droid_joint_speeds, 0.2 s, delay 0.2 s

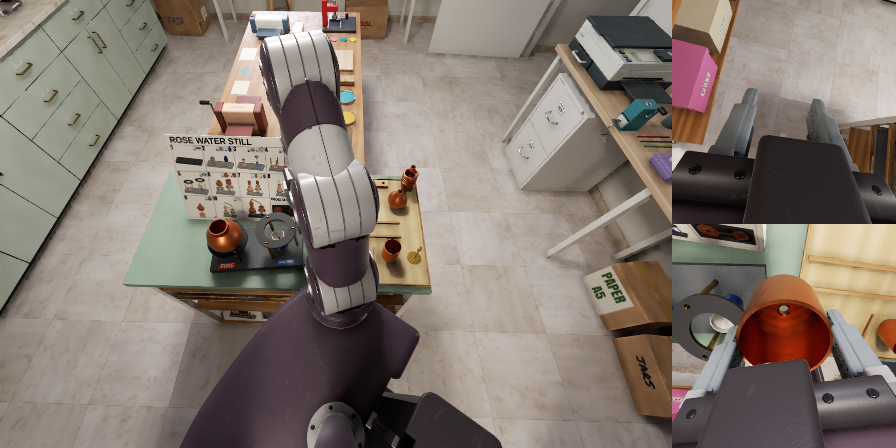R joints 39 14 36 105 -1 24 1, 316 -396 213, 0 -1 -100, -63 -77 1, 83. L joints 35 3 48 126 0 -42 1, 354 393 245, 58 40 -71, 58 -82 1, 52. Torso joints 838. Base. Head -55 60. Camera -21 -56 877, 28 -41 -86, -82 -57 0

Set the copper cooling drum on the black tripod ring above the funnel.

[-0.69, -0.04, 0.03, 0.05, -0.04, -0.07, 0.05, 0.23, 0.00, 0.00, 0.00, 0.00, 0.00, 0.00, 0.00, 0.45, 0.000, 0.000, 0.000, 0.00, 0.00, 0.00]
